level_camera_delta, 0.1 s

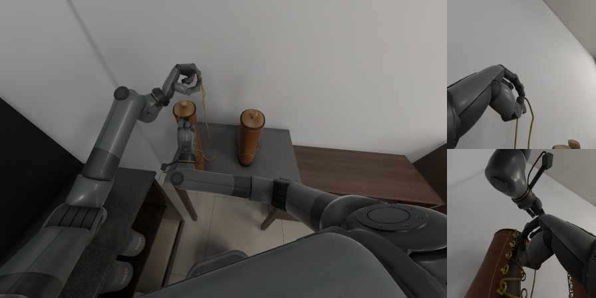R -155 408 482, -4 9 100, 12 -99 9, 0, tips 17 40 109, 24 51 110, 6 44 64, -13 42 57. L -73 234 506, 96 18 22, -3 84 -55, 0, tips 16 -38 109, 24 -50 108, 6 -44 65, -13 -42 58. Base. Camera 629, 0 76 65, 100 0 0

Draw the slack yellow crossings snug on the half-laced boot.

R502504498t501506496i500494496m500501499r500500500 L500500500t502494497i500503498m500500500r500500500 B500500500
